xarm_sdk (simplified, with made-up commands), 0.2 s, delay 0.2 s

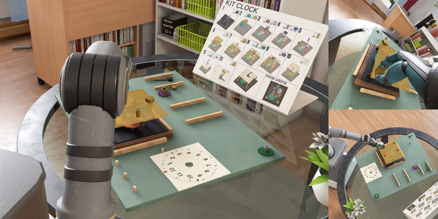R 529 191 97, -1 -1 -100, 87 49 -1, 18, tips 12 24 104, 21 54 105, 6 54 105. Base. Camera -297 -236 649, 83 28 -49, 34 -94 3
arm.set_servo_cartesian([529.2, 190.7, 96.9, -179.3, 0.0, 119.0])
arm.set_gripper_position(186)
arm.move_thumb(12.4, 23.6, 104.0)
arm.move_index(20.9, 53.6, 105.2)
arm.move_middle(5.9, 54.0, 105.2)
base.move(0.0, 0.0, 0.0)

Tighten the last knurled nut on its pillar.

arm.set_servo_cartesian([528.7, 191.7, 97.6, -180.1, -0.2, 75.4])
arm.set_gripper_position(31)
arm.move_thumb(14.6, 45.5, 95.6)
arm.move_index(18.4, 41.5, 101.2)
arm.move_middle(4.5, 42.1, 99.5)
base.move(0.0, -0.2, 0.0)
